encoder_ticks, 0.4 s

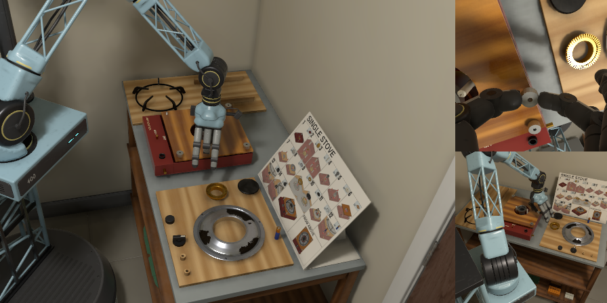R joints -76 43 -46 110 34 45 86, 536 385 118, 3 -10 -99, 28 -96 10, 19, tips 0 -24 157, 30 95 176, 0 19 160, -30 95 176. Torso joints 483. Base. Camera 999 -851 1247, -23 72 -65, 93 37 8
1181,2534,1523,3297,2440,2563,3025,19,0,-24,157,30,95,176,0,19,160,-30,95,176,483,0,0,2048

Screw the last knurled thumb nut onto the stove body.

1046,2522,1498,3339,2460,2572,3215,4,0,-17,154,30,95,176,0,7,154,-30,95,176,483,0,0,2048
